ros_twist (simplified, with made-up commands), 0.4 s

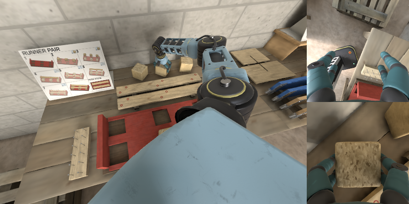R 497 -599 24, 9 -33 -94, -97 -26 0, 83, tips 19 -49 131, 19 50 131, -19 50 132, -19 -49 132. L 345 363 158, 0 0 -100, 96 -27 0, 103, tips 19 59 131, 19 -59 131, -19 -59 131, -19 59 131. Base. Head -48 57. Camera 100 -52 584, 36 -40 -84, -74 -67 0

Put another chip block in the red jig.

right_twist: {linear: {x: 0.000, y: 0.001, z: 0.180}, angular: {x: 0.00, y: 0.00, z: 0.00}}
right_gripper: {position: 0.068}
right_thumb: {thumb_x: 0.000, thumb_y: 0.000, thumb_z: 0.000}
right_index: {index_x: 0.000, index_y: 0.000, index_z: 0.000}
right_middle: {middle_x: 0.000, middle_y: 0.000, middle_z: 0.000}
right_ring: {ring_x: 0.000, ring_y: 0.000, ring_z: 0.000}
left_twist: {linear: {x: 0.000, y: -0.001, z: 0.000}, angular: {x: 0.00, y: 0.00, z: 0.00}}
left_gripper: {position: 0.102}
left_thumb: {thumb_x: 0.000, thumb_y: 0.000, thumb_z: 0.000}
left_index: {index_x: 0.000, index_y: 0.000, index_z: 0.000}
left_middle: {middle_x: 0.000, middle_y: 0.000, middle_z: 0.000}
left_ring: {ring_x: 0.000, ring_y: 0.000, ring_z: 0.000}
cmd_vel: {linear: {x: 0.000, y: 0.000}, angular: {z: 0.000}}
head: {pan: 0.00, tilt: 0.00}
